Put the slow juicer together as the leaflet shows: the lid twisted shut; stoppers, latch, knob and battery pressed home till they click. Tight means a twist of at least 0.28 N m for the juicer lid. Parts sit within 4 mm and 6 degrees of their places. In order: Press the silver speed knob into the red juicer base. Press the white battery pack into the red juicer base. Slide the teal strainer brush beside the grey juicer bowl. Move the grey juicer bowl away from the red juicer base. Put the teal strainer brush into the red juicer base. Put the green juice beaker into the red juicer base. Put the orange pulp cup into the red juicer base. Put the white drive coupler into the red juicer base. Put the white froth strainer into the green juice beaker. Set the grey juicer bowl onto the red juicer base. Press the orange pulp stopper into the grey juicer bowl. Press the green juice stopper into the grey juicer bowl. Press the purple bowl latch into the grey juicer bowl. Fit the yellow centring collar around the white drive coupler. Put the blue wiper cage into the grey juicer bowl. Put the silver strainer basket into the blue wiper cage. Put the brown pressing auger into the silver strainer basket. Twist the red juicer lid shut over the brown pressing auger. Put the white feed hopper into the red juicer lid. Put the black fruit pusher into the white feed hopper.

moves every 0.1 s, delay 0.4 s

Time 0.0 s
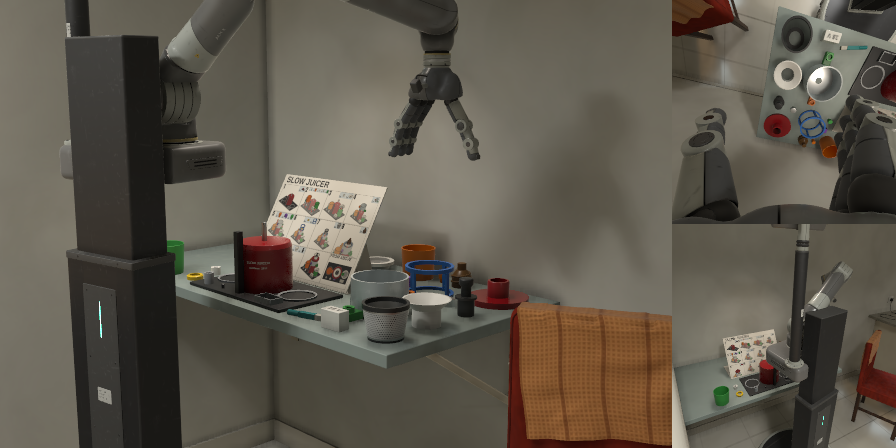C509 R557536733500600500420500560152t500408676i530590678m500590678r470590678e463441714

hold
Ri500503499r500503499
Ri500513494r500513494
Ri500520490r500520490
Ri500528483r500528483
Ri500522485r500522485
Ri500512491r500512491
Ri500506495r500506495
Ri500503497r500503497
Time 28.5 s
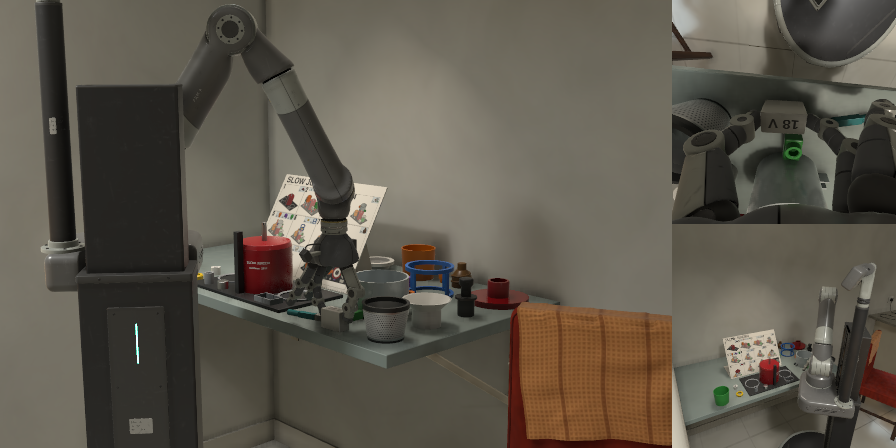C509 R501625728500600500429500571054t500459676i530614666m500537678r470617662e448472728

Rr500493504
R499492501500503500500t500522494i500505497m500468490r500494503
R497481503500506500500t500531490m500455482r500494503
R493477508500514499500t500532490i500503498m500454481r500495503
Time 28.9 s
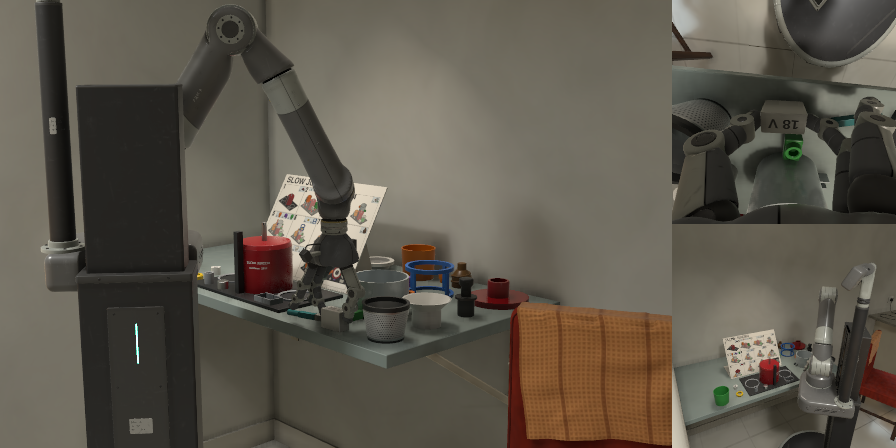C509 R501625728500600500429500571054t500459676i530605672m500537678r470608669e448472728

R489479514500524500500
R486481517500531501500i500499500m500454481r500496503
R486482517500532500500r500496502
R485482517500532500500i500498501
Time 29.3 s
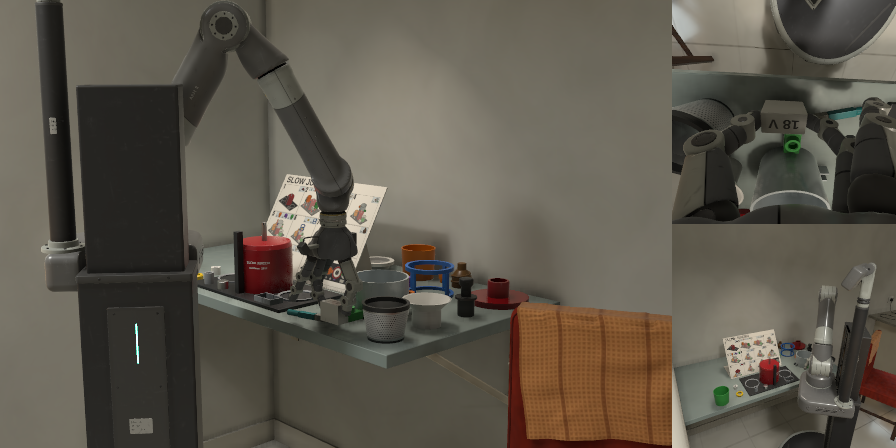C509 R500620730500600500434500576053t500460675i530609670m500537678r470600673e444470728

R486482518500532500500i500494503
R486483518500533501500
R485485518500533501500i500494503
R486487518500532500500i500494503
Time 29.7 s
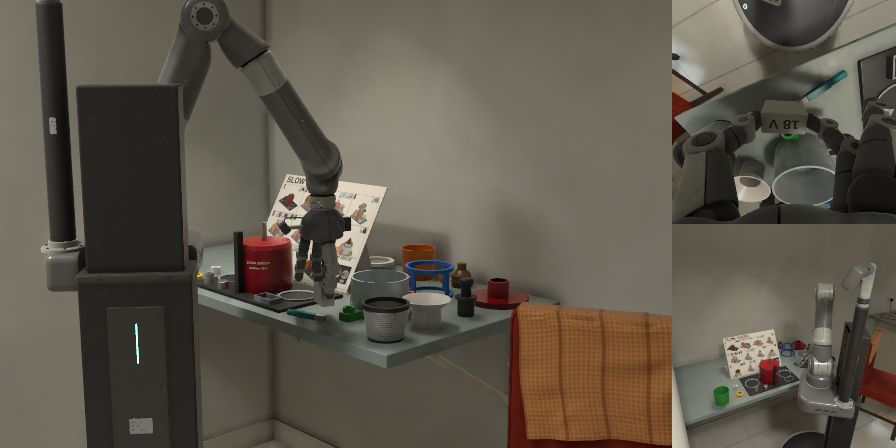C509 R494612737501600500475500597053t500461675i530607670m500537678r470596676e433466732

R485489517500532500500
R485491517501533500500i500495502
R486493518501533500500
R486497518500532501500
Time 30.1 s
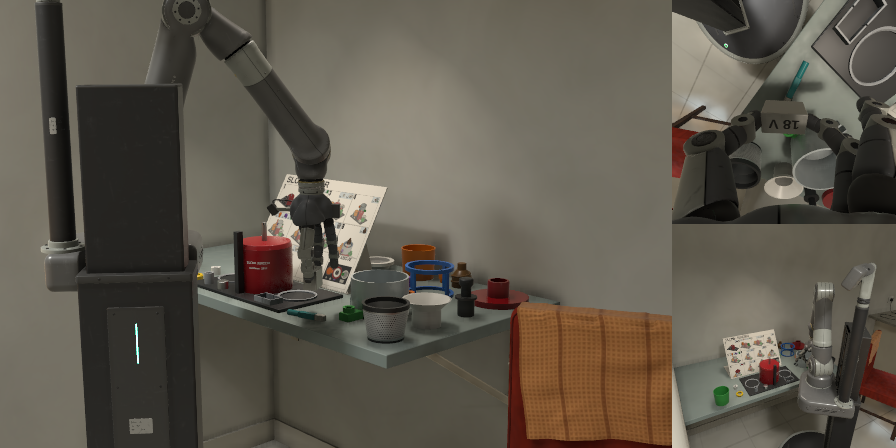C509 R487605745500600499525501597053t500461675i530601673m500537678r470594676e423462734

R486499518500532501500
R485502518501533500500
R485504517501532500500
R485507517501532501500
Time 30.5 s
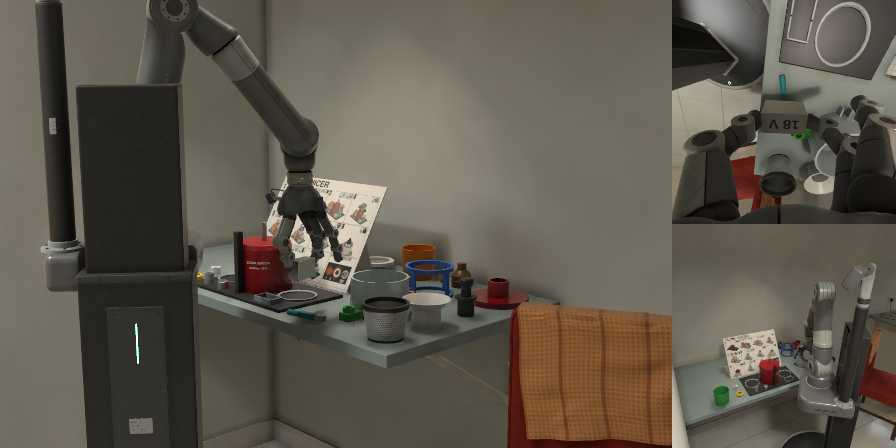C509 R481601752501600500569500572053t500461675i530595676m500537678r470594676e415461733

R486509518500533501500
R486511518500533500500
R485513518500532500500
R485514517501532500500
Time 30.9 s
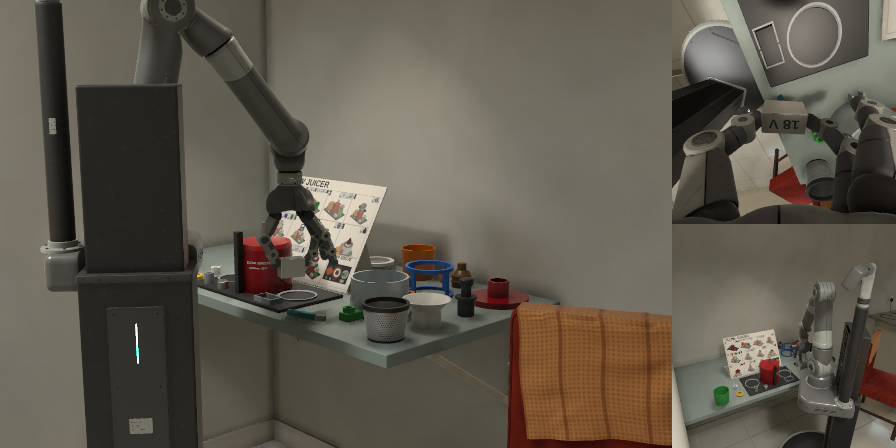C509 R474603760500600500595500531053t500461675i530595676m500537678r470594676e413460733

R486514518501533500500
R485514517500532500500
R486513517500531500500
R488511514501526500500
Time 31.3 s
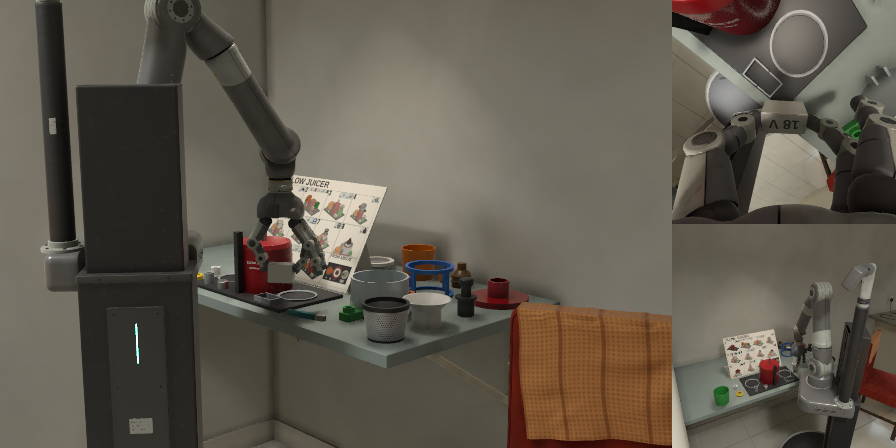C509 R467608768499600500598501481053t500461675i530595676m500537678r470594676e415461737

R491508510501520500500
R495504506500512500500e503501503
hold
R500499500
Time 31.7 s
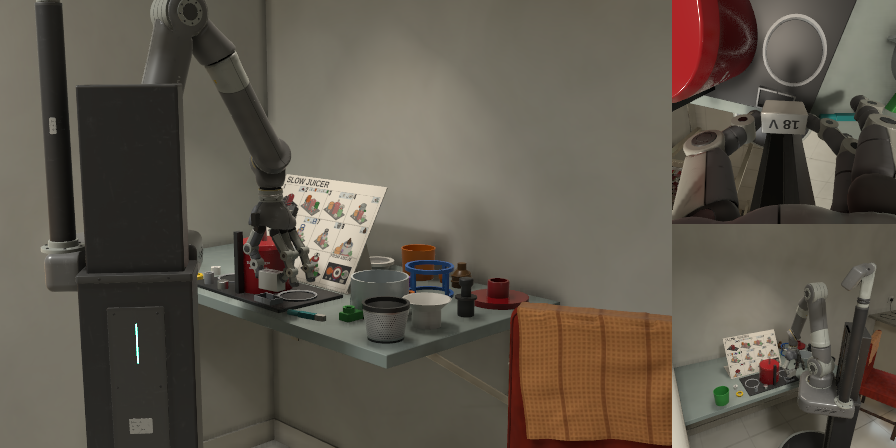C509 R461615775500600500578500438053t500461675i530595676m500537678r470594676e417462744

hold
hold
R500502500501501500500
R500507501501501499500
